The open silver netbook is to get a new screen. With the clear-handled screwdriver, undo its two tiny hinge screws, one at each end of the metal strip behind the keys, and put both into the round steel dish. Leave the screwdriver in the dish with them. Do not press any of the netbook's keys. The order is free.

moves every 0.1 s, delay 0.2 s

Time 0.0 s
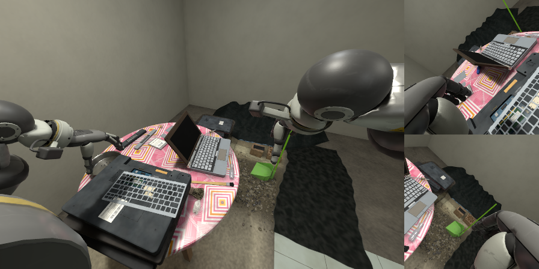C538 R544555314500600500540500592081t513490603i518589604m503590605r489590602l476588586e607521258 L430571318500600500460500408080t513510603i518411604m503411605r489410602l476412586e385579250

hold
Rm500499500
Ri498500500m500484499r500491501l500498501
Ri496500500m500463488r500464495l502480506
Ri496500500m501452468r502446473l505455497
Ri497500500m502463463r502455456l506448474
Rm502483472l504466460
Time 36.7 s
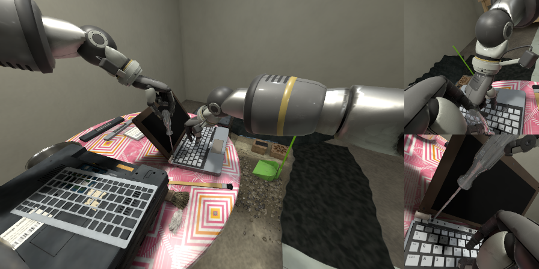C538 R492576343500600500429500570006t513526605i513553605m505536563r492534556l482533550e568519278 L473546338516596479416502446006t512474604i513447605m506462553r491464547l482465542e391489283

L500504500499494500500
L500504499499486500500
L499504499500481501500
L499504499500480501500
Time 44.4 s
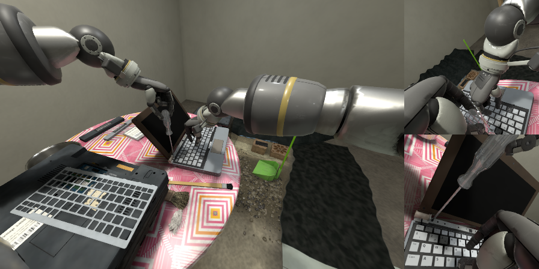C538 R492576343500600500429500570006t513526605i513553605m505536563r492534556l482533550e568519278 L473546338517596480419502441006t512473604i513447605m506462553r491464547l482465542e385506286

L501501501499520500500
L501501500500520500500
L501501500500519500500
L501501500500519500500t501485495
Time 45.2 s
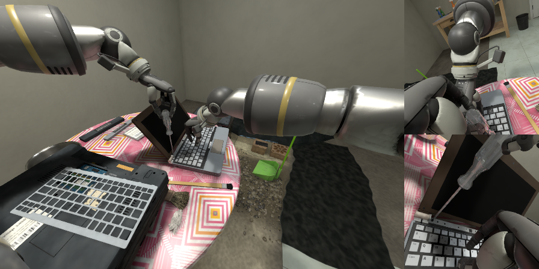C538 R492576343500600500429500570006t513526605i513553605m505536563r492534556l482533550e568519278 L473546338505596473400502491006t512473604i513447605m506462553r491464547l482465542e394502294

hold
L500501500500506500500
L501501500500514500500
L501501500499518500500
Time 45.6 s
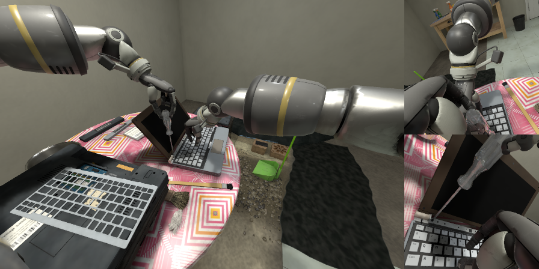C538 R492576343500600500429500570006t513526605i513553605m505536563r492534556l482533550e568519278 L473546338504596474400502495006t512473604i513447605m506462553r491464547l482465542e394502295

L501501500499519500500
L501501500500519500500
L501500500500519501500
L501500500500520501500
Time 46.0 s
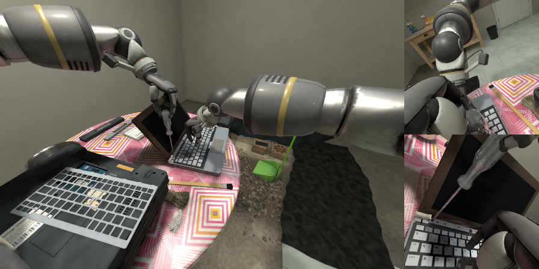C538 R492576343500600500429500570006t513526605i513553605m505536563r492534556l482533550e568519278 L473546338496596473403503523006t513473604i513447605m506462553r491464547l482465542e401501300

L502501499500520500500
L501501499500519500500t502485495
L501501500500519500500
L501501500500519500500
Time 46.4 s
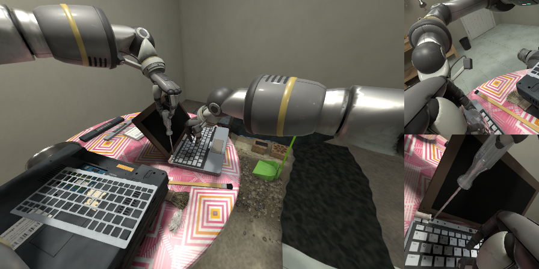C538 R492576343500600500429500570006t513526605i513553605m505536563r492534556l482533550e568519278 L473546338488596476414502551006t513473604i513447605m506462553r491464547l482465542e408499305

L501501499500519500500
L501501499500519500500
L501501500499519500500
L500501500500519500500
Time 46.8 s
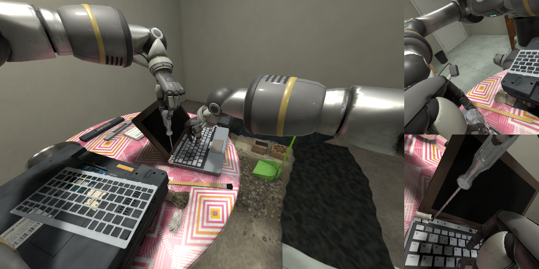C538 R492576343500600500429500570006t513526605i513553605m505536563r492534556l482533550e568519278 L473546338482596481432502574006t513474604i513447605m506462553r491464547l482465542e416499309

L500502499500520501500
L500501499500519501500
L501501500500519500500
L500501500500519500500
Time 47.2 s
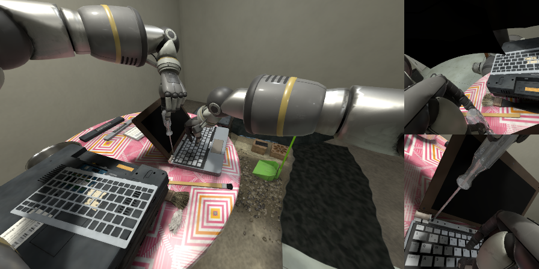C538 R492576343500600500429500570006t513526605i513553605m505536563r492534556l482533550e568519278 L473546338477596486457502590006t514474604i513447605m506462553r491464547l482465542e422498312

L500501499500519500500
L500501499500519500500
L500501499500519500500
L501501499500520500500
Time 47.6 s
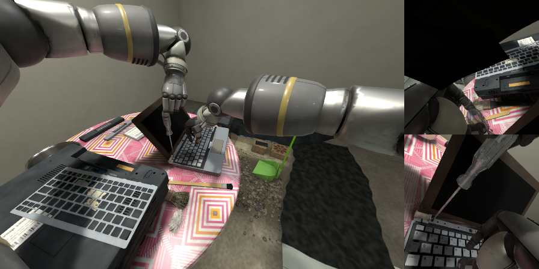C538 R492576343500600500429500570006t513526605i513553605m505536563r492534556l482533550e568519278 L473546337474596494485502599006t514474604i513447605m506462553r491464547l482465542e427498313

L501501499500520501500
L500501499500519501500
L500501499500519500500
L499501500500519500500
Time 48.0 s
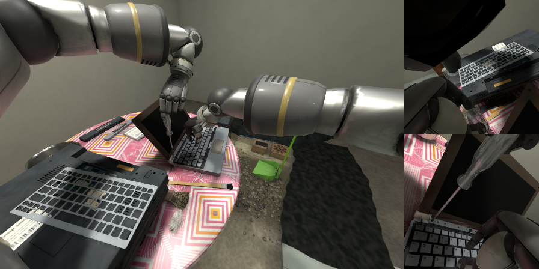C538 R492576343500600500429500570006t513526605i513553605m505536563r492534556l482533550e568519278 L473546337473596502515503599006t514474604i513447605m506462553r491464547l482465542e431496314

L499501500500519500500
L499501500500519500500
L500501499500519500500
L500500499501519500500
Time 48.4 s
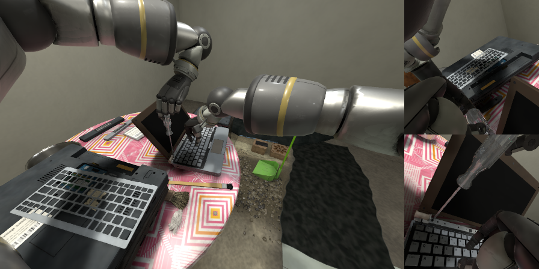C538 R492576343500600500429500570006t513526605i513553605m505536563r492534556l482533550e568519278 L473546337475596509543503590006t514474604i513447605m506462553r491464547l482465542e434492312

L499501499501519500500
L499501500500519500500
L500501500500519500500
L500501499500519500500
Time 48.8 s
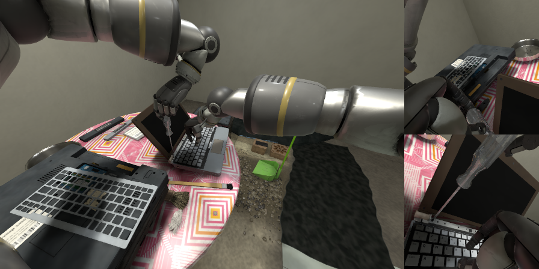C538 R492576343500600500429500570006t513526605i513553605m505536563r492534556l482533550e568519278 L473546337479596517568502574006t514474604i513447605m506462553r491464547l482465542e434490311

L499501499500519500500
L499501500500519500500
L499501500500519500500
L499501500500519500500t499485495
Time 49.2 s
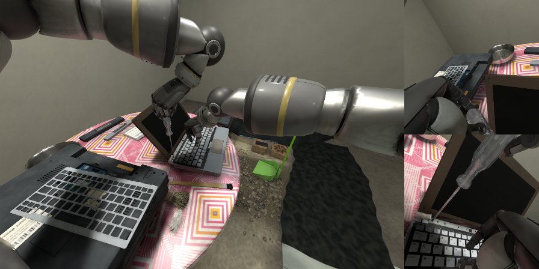C538 R492576343500600500429500570006t513526605i513553605m505536563r492534556l482533550e568519278 L473546337484596522586502551006t514474604i513447605m506462553r491464547l482465542e432488310

L499501500500519500500
L500501500500514500500
L500501500
hold
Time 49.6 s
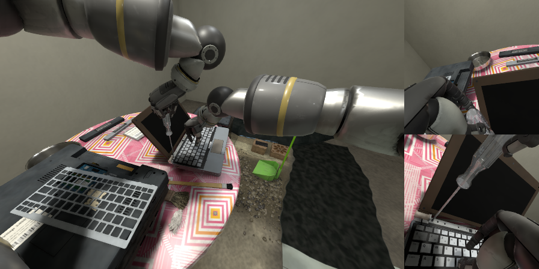C538 R492576343500600500429500570006t513526605i513553605m505536563r492534556l482533550e568519278 L473546337491596526597502526006t513474604i513447605m506462553r491464547l482465542e429488309

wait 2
L500502500
L500503500500497500500
L500503501500490500500
L500503501500483500500
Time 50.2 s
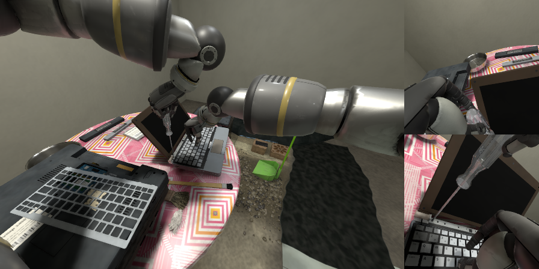C538 R492576343500600500429500570006t513526605i513553605m505536563r492534556l482533550e568519278 L473546337491596526596502526006t513474604i513447605m506462553r491464547l482465542e429488309

L501503501499480500500
L501503501499480500500
L500503501500480500500
L500504501500480500500
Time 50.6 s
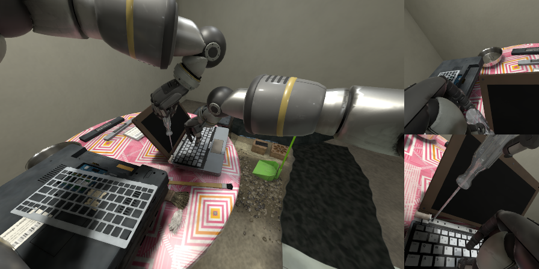C538 R492576343500600500429500570006t513526605i513553605m505536563r492534556l482533550e568519278 L473546337484596522586502551006t512473604i514447605m506462553r491464547l482465542e432488310

L500504501500480500500
L500504501500480500500
L500504501500480500500t504485495
L500504501500480500500
